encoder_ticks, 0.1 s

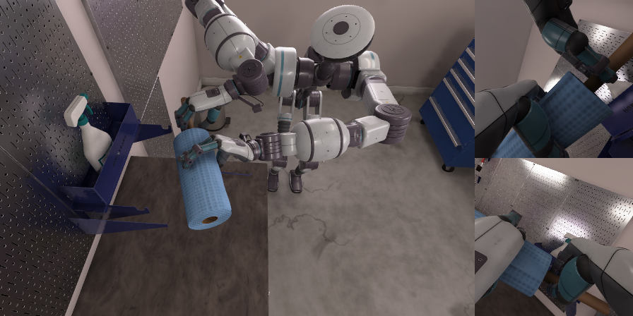R joints 26 136 20 111 71 -94 103, 655 -526 400, 20 -45 -87, 29 -82 49, 19, tips 21 38 153, 29 78 154, 6 78 154. L joints 140 -4 -95 74 -27 -27 125, 800 -491 397, 57 -76 -33, -11 33 -94, 97, tips 20 6 152, 29 -115 158, 6 -107 155. Torso joints 352. Camera 1224 -352 1033, -59 -3 -81, -6 100 1
2345,3595,2280,3316,2850,977,3218,19,21,38,153,29,78,154,6,78,154,3636,2007,970,2888,1746,1746,3475,97,20,6,152,29,-115,158,6,-107,155,352

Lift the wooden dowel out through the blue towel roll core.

2345,3591,2286,3318,2847,976,3219,4,25,69,141,29,57,147,6,68,150,3639,2009,969,2890,1747,1746,3475,82,21,-14,154,29,-107,159,6,-103,155,352
